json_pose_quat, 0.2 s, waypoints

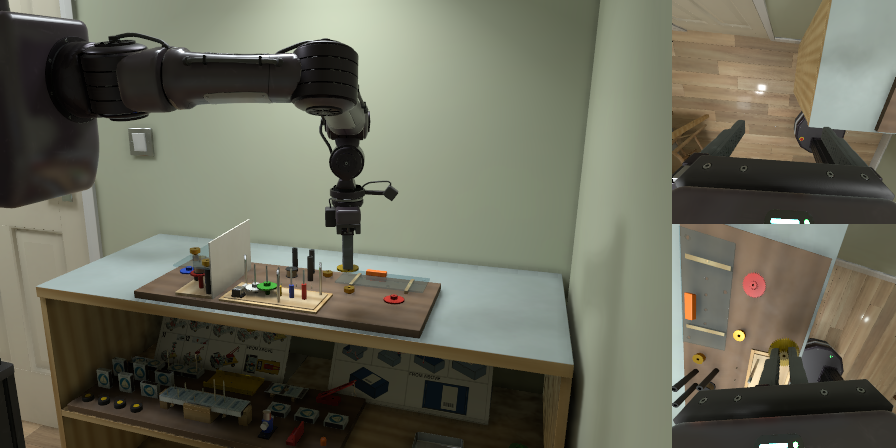R 412 -470 125, 0 -1 -100, -94 -33 0, 12. L 481 420 290, 0 0 -100, 0 -100 0, 110. Base. Camera -648 -799 497, 92 31 -25, 32 -95 0
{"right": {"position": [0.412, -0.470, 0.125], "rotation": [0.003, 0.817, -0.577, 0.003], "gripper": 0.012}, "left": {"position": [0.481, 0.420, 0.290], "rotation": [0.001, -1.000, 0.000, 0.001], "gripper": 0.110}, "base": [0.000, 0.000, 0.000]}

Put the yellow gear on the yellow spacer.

{"right": {"position": [0.415, -0.414, 0.126], "rotation": [0.001, 0.817, -0.577, 0.000], "gripper": 0.000}}
